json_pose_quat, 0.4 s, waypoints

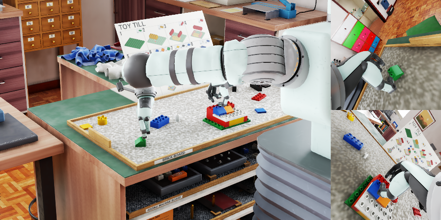R 469 6 70, 11 1 -99, 99 6 11, 9, tips 15 24 91, 15 55 92, 5 36 62. L 457 302 38, -1 0 -100, 87 -49 0, 24, tips 14 -14 90, 13 -65 91, 5 -36 62. Camera -785 1135 723, 75 -55 -37, -59 -81 1
{"right": {"position": [0.469, 0.006, 0.070], "rotation": [0.039, 0.684, 0.727, 0.041], "gripper": 0.009, "thumb": [0.015, 0.024, 0.091], "index": [0.015, 0.055, 0.092], "middle": [0.005, 0.036, 0.062]}, "left": {"position": [0.457, 0.302, 0.038], "rotation": [0.000, 0.863, 0.504, -0.004], "gripper": 0.024, "thumb": [0.014, -0.014, 0.090], "index": [0.013, -0.065, 0.091], "middle": [0.005, -0.036, 0.062]}}

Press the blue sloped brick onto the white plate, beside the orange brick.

{"right": {"position": [0.468, 0.006, 0.053], "rotation": [0.043, 0.684, 0.727, 0.043], "gripper": 0.010, "middle": [0.005, 0.037, 0.062]}, "left": {"position": [0.456, 0.301, 0.039], "gripper": 0.025, "thumb": [0.013, -0.014, 0.090]}}
